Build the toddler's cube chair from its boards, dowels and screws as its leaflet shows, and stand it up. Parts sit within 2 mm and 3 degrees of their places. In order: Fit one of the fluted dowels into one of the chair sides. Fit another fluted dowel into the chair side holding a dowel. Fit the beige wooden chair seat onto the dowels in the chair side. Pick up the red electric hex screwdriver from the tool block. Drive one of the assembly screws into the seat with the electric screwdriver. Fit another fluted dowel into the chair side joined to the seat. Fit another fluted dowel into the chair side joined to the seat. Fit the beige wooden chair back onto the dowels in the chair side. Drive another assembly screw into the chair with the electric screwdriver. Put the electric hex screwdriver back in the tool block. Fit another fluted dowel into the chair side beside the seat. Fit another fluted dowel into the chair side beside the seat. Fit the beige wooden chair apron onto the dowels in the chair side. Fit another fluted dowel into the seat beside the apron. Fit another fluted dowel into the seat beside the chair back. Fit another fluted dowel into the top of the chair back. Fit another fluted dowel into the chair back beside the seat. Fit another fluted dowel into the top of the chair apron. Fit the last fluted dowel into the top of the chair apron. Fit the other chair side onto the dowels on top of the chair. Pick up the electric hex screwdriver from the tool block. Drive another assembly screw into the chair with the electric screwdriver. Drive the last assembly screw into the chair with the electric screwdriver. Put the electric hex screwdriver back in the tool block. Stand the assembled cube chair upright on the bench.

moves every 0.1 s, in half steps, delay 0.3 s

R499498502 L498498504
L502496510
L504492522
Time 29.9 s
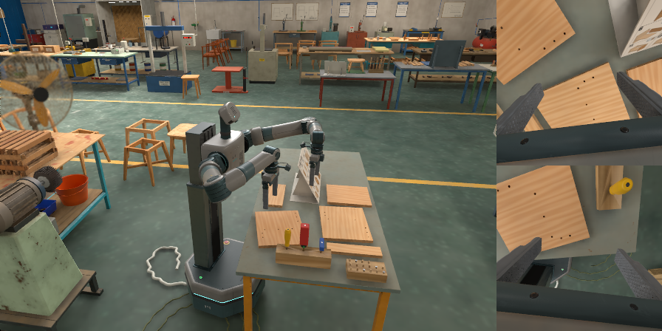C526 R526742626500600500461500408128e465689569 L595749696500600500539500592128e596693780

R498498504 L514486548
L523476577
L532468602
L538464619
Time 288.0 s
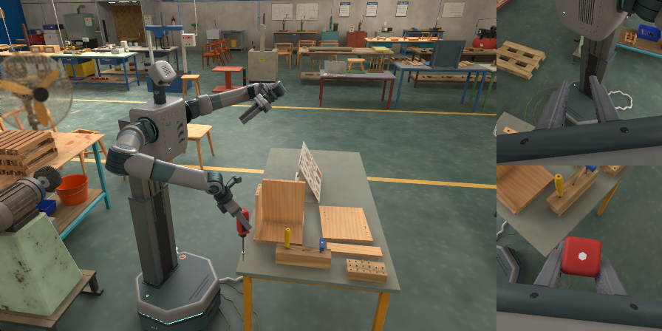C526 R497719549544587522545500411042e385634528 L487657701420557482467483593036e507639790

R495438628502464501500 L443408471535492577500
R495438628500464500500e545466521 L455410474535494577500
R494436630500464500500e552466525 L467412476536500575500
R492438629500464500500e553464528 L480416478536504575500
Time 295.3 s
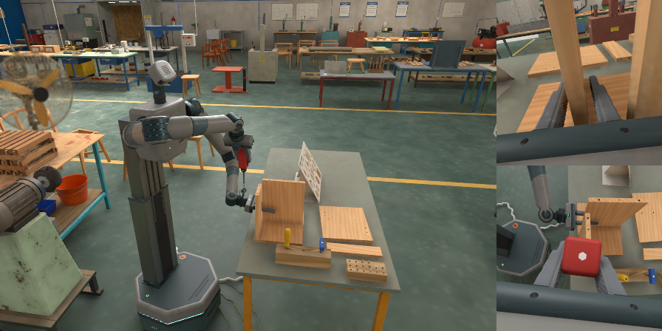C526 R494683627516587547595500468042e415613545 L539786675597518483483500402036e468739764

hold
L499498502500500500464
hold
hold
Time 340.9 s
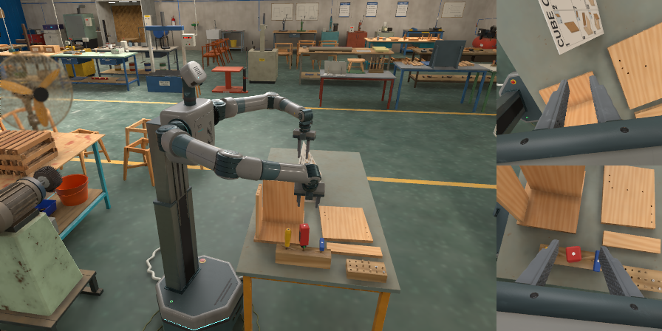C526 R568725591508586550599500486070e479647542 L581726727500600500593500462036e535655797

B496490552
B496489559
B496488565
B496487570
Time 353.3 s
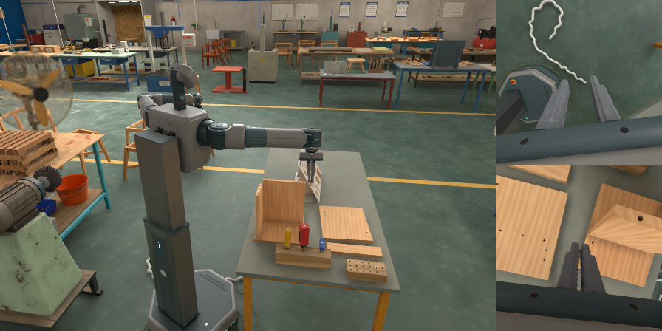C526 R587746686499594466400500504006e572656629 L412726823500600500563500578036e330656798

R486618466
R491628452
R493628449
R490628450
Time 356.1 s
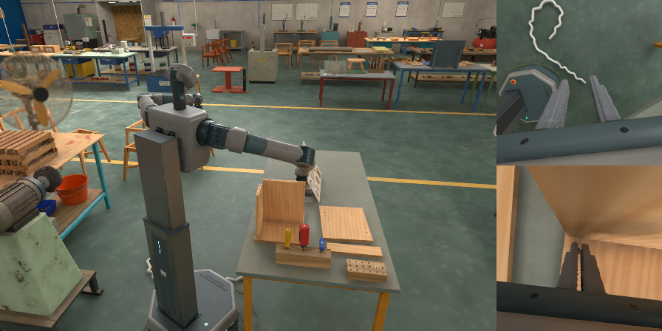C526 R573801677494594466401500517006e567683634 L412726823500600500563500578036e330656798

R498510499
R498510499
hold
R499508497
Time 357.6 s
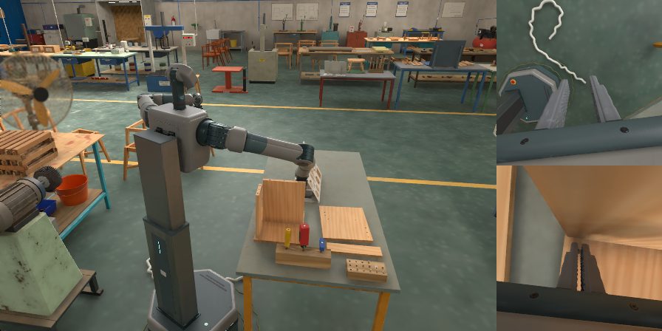C526 R573803676494594466401500517006e567682637 L412726823500600500563500578036e330656798

Re497470553
Re495470554
Re493472553
hold
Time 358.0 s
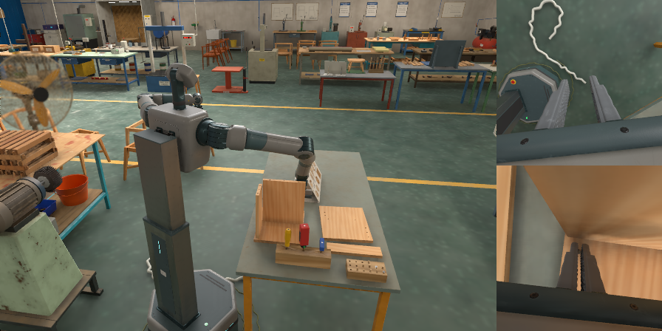C526 R573803676494594466402500517006e567675644 L412726823500600500563500578036e330655798

Re494490529
hold
hold
hold
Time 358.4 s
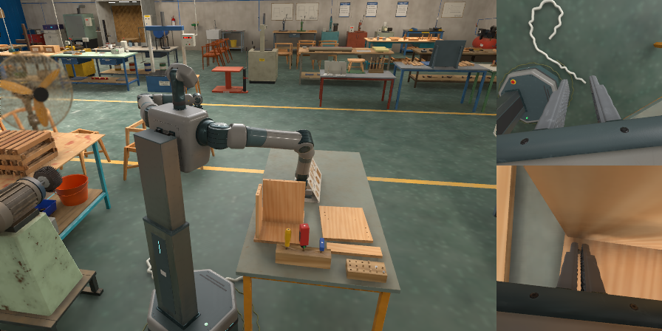C526 R573803676494594466401500517006e567670652 L412726823500600500563500578036e330655798

R499504497
R499512497500498500500
R499522497e494530499
R499530497e493538496
R499532497e494542490
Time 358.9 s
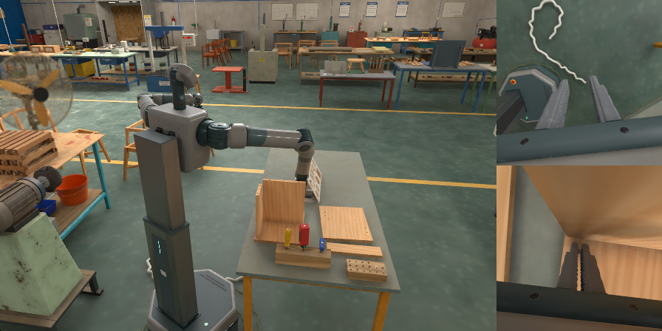C526 R573803676494594466401500517006e567669653 L412726823500600500563500578036e330656798

R499530497e494532495
R499524497
R497512496
R497502496502500501510e502504488
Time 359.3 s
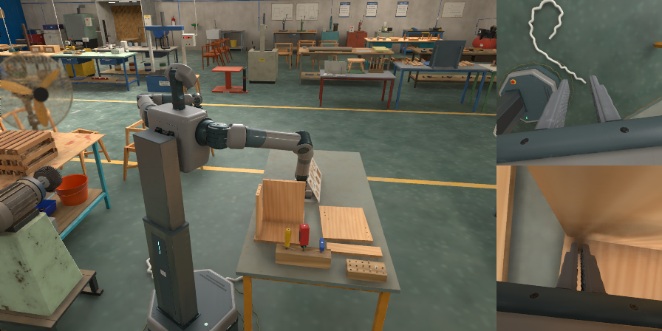C526 R573805676495594465401501517006e566672652 L412726823501600500563500578036e330655798

R497500496e502502488
Re502504488
R500494496503500499500
R499492497
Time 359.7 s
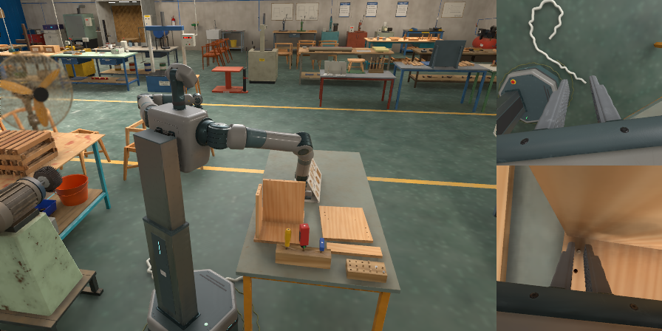C526 R573806677494594465401500516016e566673652 L412726823500600500563500578036e331656798

R498484499e503498490
R499470502e506496480
R504444513e509494464
R513420527e510490463
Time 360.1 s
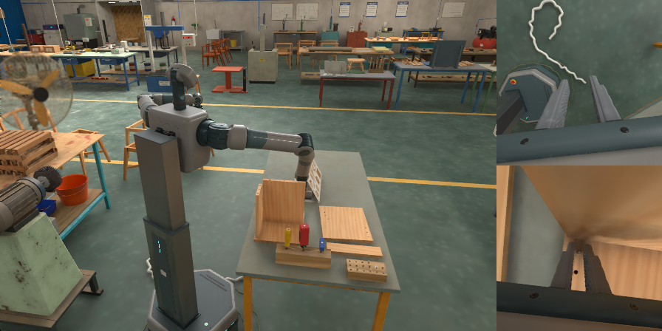C526 R573805676494594466401500516016e567673649 L412726823500600500563500578036e330656798

R519400546e508478480
R522390557e505462503
R517382558e505448521
R512376556
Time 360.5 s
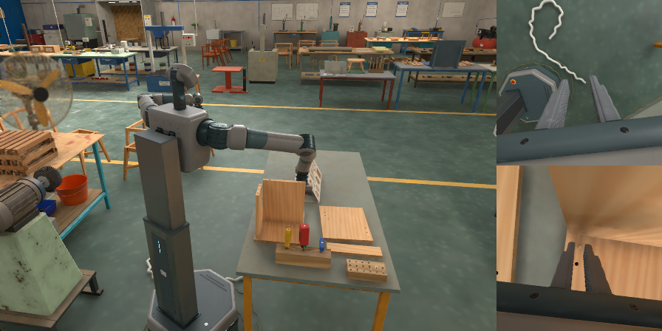C526 R574795679494594467401500516016e568671644 L412726823500600500563500578036e330656798

R506372548
R506368546
R505368543
R507368544
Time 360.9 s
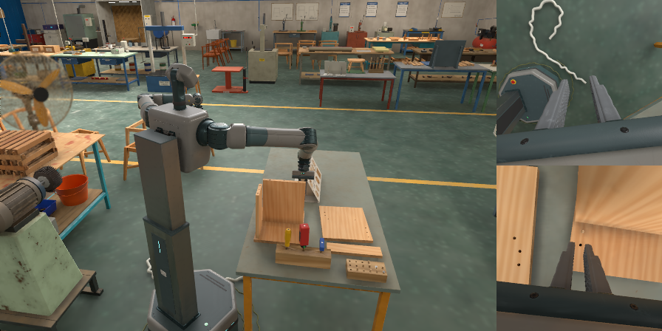C526 R577775689495594467401500516016e570662644 L412726823500600500563500578036e330656798

R507370544
R507372542e492438528
R516380526499496502500
R527396500499490502500
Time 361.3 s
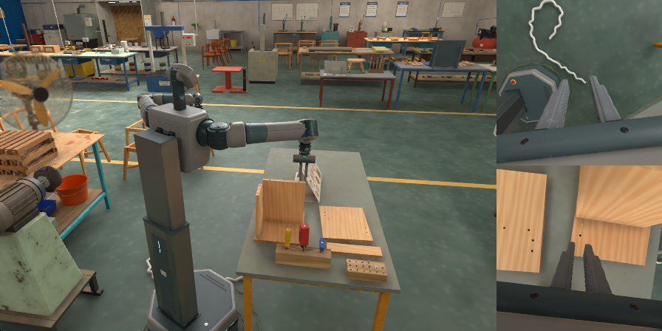C526 R579753697495594467401500516016e570651644 L412726823500600500563500578036e330656798

R540446458500484500500
R550498418498478499500
R556536392498476499500
R558552384500474500500
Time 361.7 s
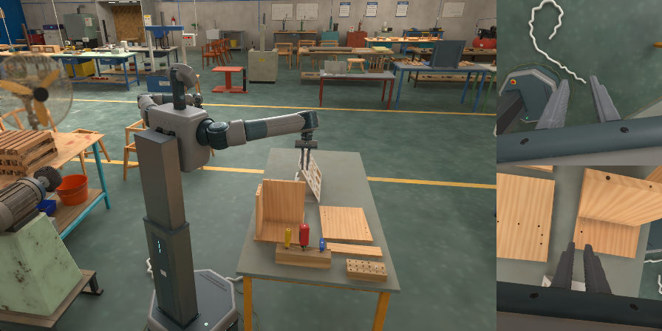C526 R582733701495594467401500513016e570641645 L412726823500600500563500578036e330655798

R558556384500474500500
R557556385500474500500
R554554386500474500500
R554554386500474500500e499538416
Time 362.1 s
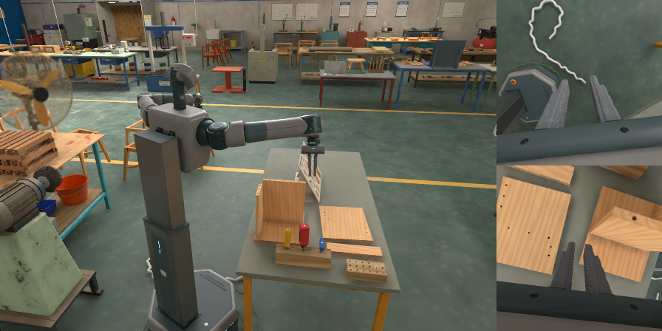C526 R591739684500594466400500499016e571642632 L412726823500600500563500578036e330655798

R555554385500474500500e495538419
R557554385501476498500e492532424
R557556385501476498500e489524429
R554556386501474498500e487530430
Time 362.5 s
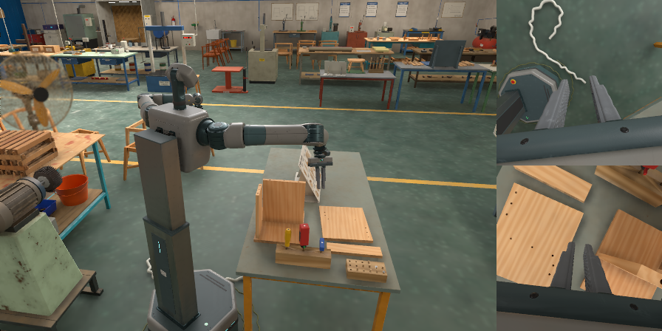C526 R601748665505594466401499483016e572647617 L412726823500600500563500578036e330655798

R554554386498474499500e485532434
R554554386498474499500e483530437
R556552387501474498500
R556552387501474498500
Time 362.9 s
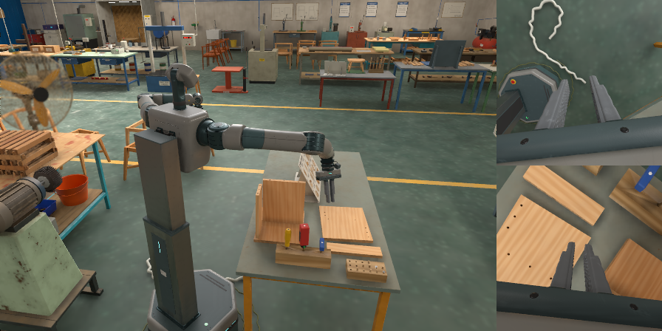C526 R611758645510594468405500469016e570652603 L412726823500600500563500578036e330655798

R556552387501474498500
R556554387501474498500
R556554387501474498500
R554554386501474498500
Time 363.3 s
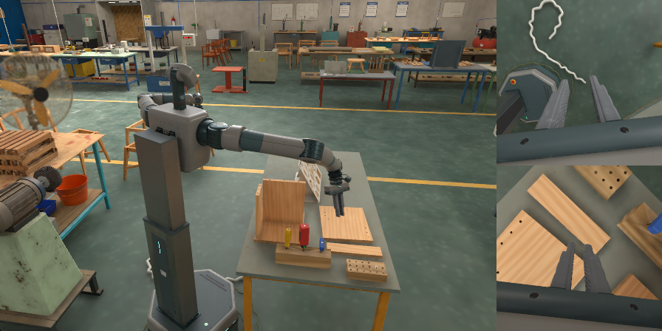C526 R621768626515594470411500455016e567656592 L413726822500600500563500578036e330655798

R554552388499474497500
R554552388499474497500
R555552389500474500500
R554552391500474500500
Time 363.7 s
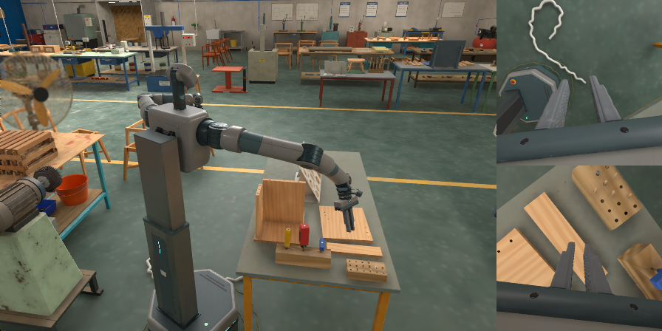C526 R630778607519594473419500442016e564660586 L413726822500600500563500578036e330655798

R552548396501476498500
R546544407499478497500
R536532426499482497500
R523522451499488497500
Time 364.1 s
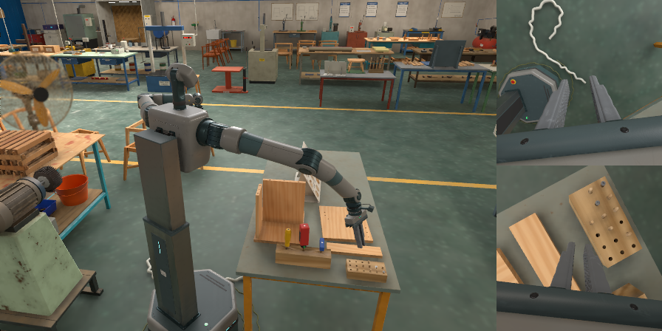C526 R640788588523594476429499430016e563666585 L413726822500600500563500578036e330655798

R511510474
R503502490
R499498497
hold
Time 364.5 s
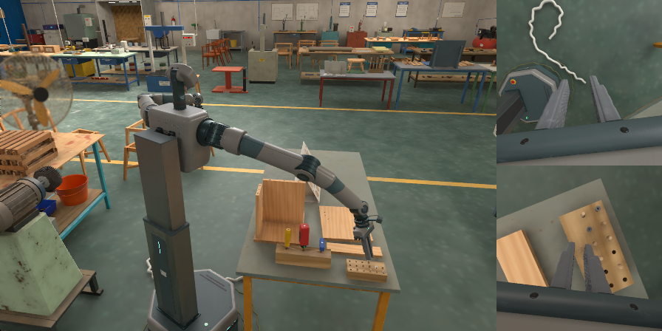C526 R646794576526594478436500423016e563675588 L413726822500600500563500578036e330655798

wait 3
R497496501
hold
hold
R496496500
hold
hold
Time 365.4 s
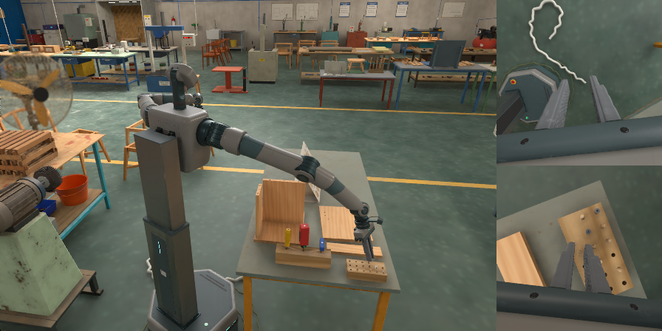C526 R647794575526594478436500423016e562677588 L413726822500600500563500578036e331655798

hold
R494506499
R492516498502498501500
R491524500
R496524500
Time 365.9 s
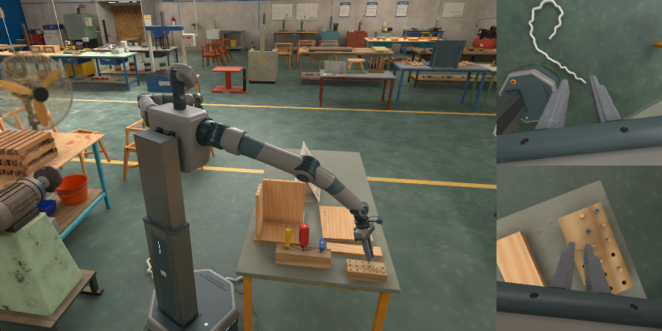C526 R646794575526594478436500423016e562676588 L413726822500600500563500578036e331655798

R496516500
hold
hold
hold
